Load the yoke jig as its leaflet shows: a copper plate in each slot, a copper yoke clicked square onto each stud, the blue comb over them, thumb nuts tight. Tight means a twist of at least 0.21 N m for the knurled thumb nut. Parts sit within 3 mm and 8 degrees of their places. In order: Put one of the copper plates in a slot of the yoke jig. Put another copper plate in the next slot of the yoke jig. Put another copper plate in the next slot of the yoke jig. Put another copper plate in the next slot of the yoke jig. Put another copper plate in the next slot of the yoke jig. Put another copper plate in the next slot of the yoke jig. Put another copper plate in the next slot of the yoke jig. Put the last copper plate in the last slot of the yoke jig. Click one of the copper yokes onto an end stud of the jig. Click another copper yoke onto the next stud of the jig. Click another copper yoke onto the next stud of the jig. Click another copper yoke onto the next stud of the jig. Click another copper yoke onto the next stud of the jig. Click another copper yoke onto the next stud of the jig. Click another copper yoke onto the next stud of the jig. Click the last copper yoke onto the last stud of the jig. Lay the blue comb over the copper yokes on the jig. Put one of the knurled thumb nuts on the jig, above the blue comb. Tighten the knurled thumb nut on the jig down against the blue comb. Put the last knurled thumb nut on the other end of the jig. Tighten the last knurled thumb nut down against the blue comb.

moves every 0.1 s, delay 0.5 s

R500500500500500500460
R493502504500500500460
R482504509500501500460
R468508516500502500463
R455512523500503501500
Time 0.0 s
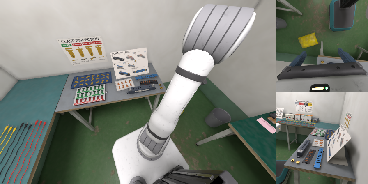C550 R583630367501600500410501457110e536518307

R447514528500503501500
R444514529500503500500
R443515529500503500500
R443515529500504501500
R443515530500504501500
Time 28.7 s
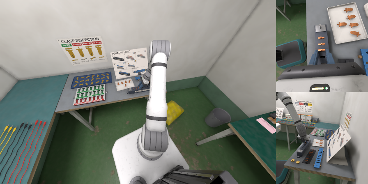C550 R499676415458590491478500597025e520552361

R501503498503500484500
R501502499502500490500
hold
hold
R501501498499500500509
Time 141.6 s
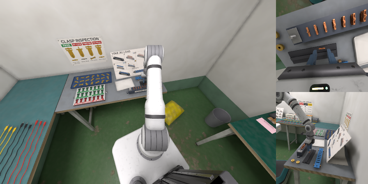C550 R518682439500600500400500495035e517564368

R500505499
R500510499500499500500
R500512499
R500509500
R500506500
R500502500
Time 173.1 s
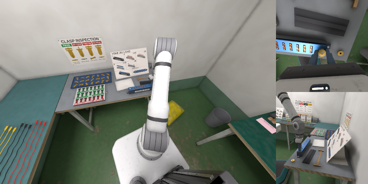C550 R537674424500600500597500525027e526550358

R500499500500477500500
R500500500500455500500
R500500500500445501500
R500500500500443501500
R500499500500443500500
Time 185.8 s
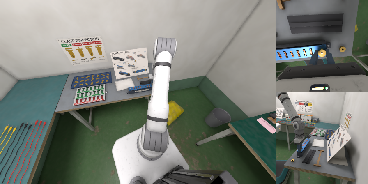C550 R537674424500600500599500511025e527550358

R500500500500454500500
R500500500500444500500
R500500500500443500500
R500500500501443500500
R500499500501442501500
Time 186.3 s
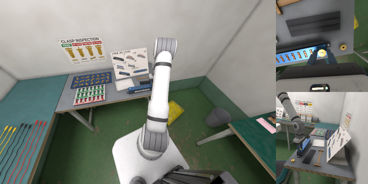C550 R537674424500600500598500521034e527550358

R500499499500442501500
R500500500500443500500
R500500500500443500500
R500500500500442500500
R500500500500442500500
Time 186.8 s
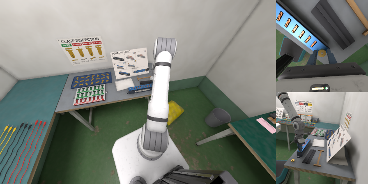C550 R537674424500600500529500596034e527550358

R500500500500442500500
R500500500500442500500
R500500499500443501500
R500499499500443501500
R500499500501442500500
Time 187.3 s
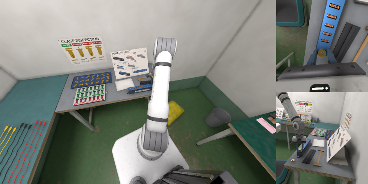C550 R537674424500600500430500572034e527550359

R500500500501442500500
R500500500500443500500
R500500500500443500500
R500500500500442500500
R500500500500442500500
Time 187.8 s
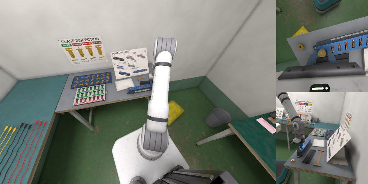C550 R537674424500600500404500473034e527550358

R500500500500446500493
R500499500501466500500
hold
R500500500500499500493
R500500500500500500493
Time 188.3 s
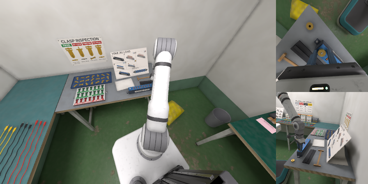C550 R537674424500600500477500403034e527550359

hold
hold
R500500499500500500493
R500500499500500500504
hold
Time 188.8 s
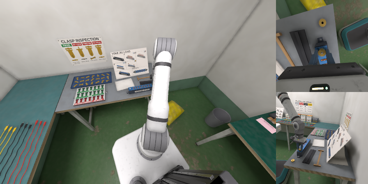C550 R537674424500600500508500400025e527550358

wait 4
R500500499500525500500
R500501499499550500500
R500501499499560500500
R500501499499560500500
R500501499499560500500
R500501499499560500500
R500501499499560500500
R500501499499560500500
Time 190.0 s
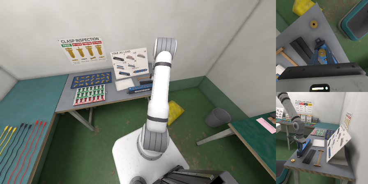C550 R537674424500600500452500412025e527550358

R500501499499560500500
R500500499499560500500
R499500499499560500500
R499500499499560500500
R499501499500560500500
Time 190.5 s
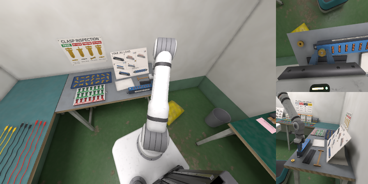C550 R537674424500600500400500504025e527550358

R499501499500560500500
R499501499499560500500
R499501499499556500500
R499500499500536500500
hold
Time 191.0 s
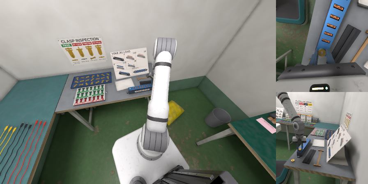C550 R537674424500600500460500591025e527550358

hold
hold
R499500499499516500500
R499501499499528500500
R499501499500521501500
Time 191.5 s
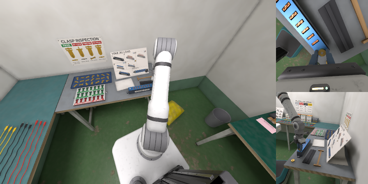C550 R537674424500600500533499594025e527550358

R500500499500509501504
hold
hold
hold
hold
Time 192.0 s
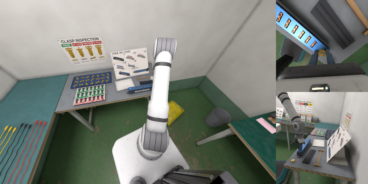C550 R537674424500600500555500584027e527550358

R500500499500501500512
hold
hold
hold
hold
hold
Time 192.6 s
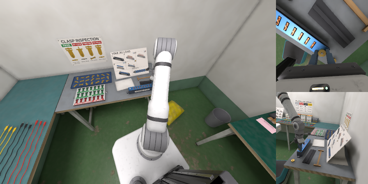C550 R537674424500600500557500582031e527550358

R502488500500498500500
R504478500500493500504
R513481499500479500500
R523492499500464500500
R530499499500456500500
R532500499500452500500
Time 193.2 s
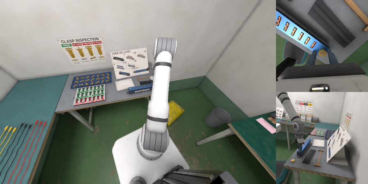C550 R537673424500600500556500583038e527549357

R532500498500451500500
R531502499500452500500
R525514499500460500500
R518527499500471500500
R510533500500485500500
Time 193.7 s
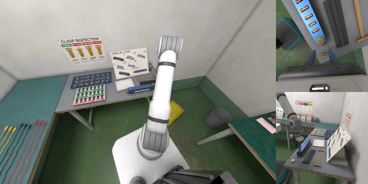C550 R549668423500600500496500600042e533548355

R503530500
R500518499
hold
hold
hold
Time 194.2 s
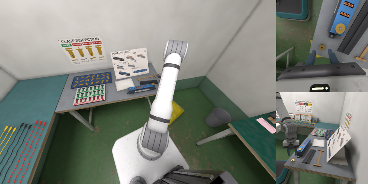C550 R561677423499600500438500579042e540555359

R501507501
R502515502
R501517501
R500513501
R500507500
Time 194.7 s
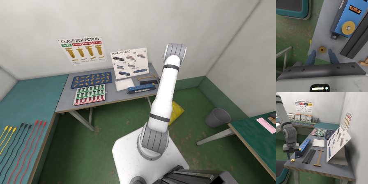C550 R561682423500600500438500578042e541557361

hold
hold
R500500499500500500493
hold
hold
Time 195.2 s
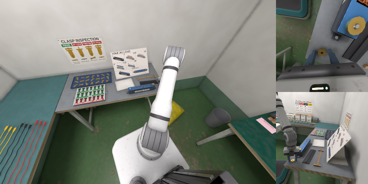C550 R561689423500600500438500578042e542562363

hold
R500500500500500500493
hold
R500500500500499500493
hold
hold
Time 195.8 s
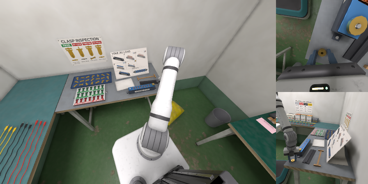C550 R561689423500600500438500578035e542562363

hold
R500488500500500500493
R500474500500500500504
R500462500
R498458500500498500500
R492459499500489500500
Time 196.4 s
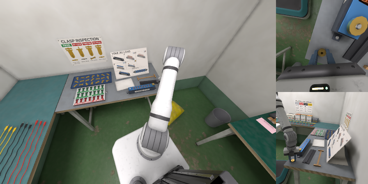C550 R561689423500600500437500578027e542562363

R484464497500478500500
R475477496500467500500
R470491496500458500500
R467498495500454500500
R467498495500454500500
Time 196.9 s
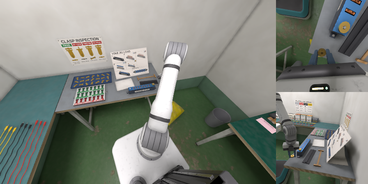C550 R561672423500600500435500576027e539551356

R466498494500454500500
R466498494500453501500
R467498495500453501500
R467498495500454500500
R467498494500454500500
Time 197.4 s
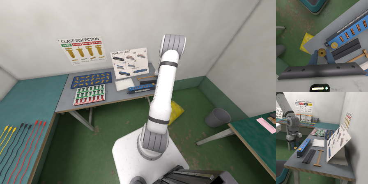C550 R546664421500600500401500516027e530544352

R467497494500454500500
R467497495500454501500
R467498495500453501500
R467498495500453501500
R467498495500454500500
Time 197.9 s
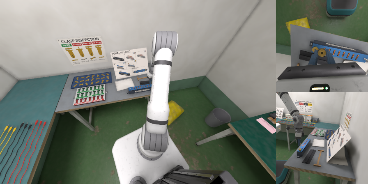C550 R528663418500600500424500435027e520541351

R467498494500454500500
R467498494500453501500
R467498495500453501500
R467498495501454501500
R466498495501454501500
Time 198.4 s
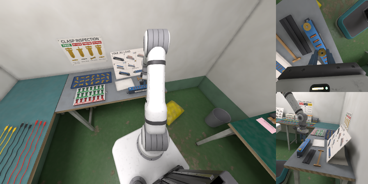C550 R510662416500600500501500400027e511539349

R467497495500454500500
R469497495500456500500
R472499495500460501500
R478500496500469501500
R486501498500480500500
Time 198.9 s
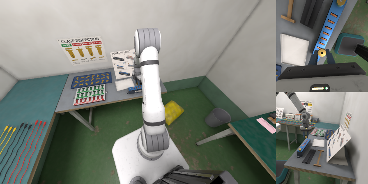C550 R492661413500600500577500436027e502538347

R493501499500490500500
hold
hold
hold
R500509500
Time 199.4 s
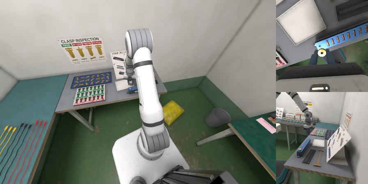C550 R477661411500600500600500501027e496538346

R500517499
R500519499
R500516499
R500513499
R500510500
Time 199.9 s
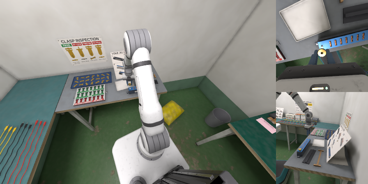C550 R476662410500600500600500506027e495539347

R500506500
hold
hold
hold
R500503500
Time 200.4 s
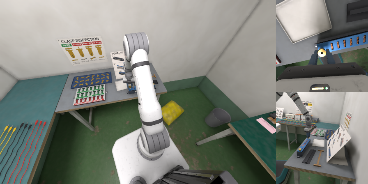C550 R476671410500600500600500506027e494543350

R500507500500504500500
R500506500500524500500
R500502500500547500500
R500501500500558500500
R500501500500559499500
R501501500500560499500
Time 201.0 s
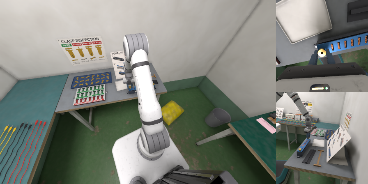C550 R476672410500600500600500505027e494545351

R501501500500560500500
R501501500499560500500
R501501499499560500500
R501501499499560499500
R501500499499560499500
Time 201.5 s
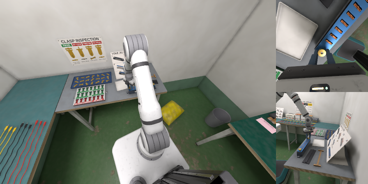C550 R476673410500600500567500425027e493545352

R501500499499560500500
R501500499499560500500
R501500498499560500500
R501500498499560500500
R500500498499560500500
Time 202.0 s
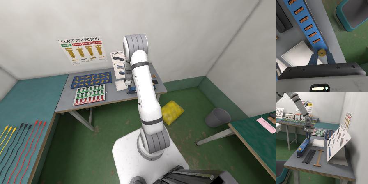C550 R476673410500600500462500407027e493545351

R500500498499560500500
R500500498499560500500
R500500498499560500500
R500500498499560500500
R499500498500560500500
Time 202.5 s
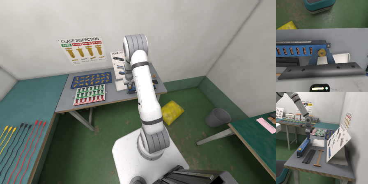C550 R476673410500600500400500493027e494545351

R499500498500560500500
R499500499499560500500
R499500499499560500500
R499500499499560500500
R499500499500560500500
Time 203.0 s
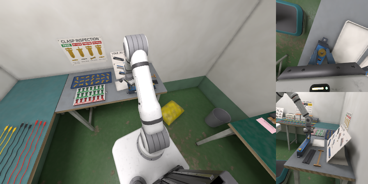C550 R476674410500600500450500586027e494545351

R499500499500556500500
R499500500499537500500
R499500500500517500510
R499500500500506500507
hold
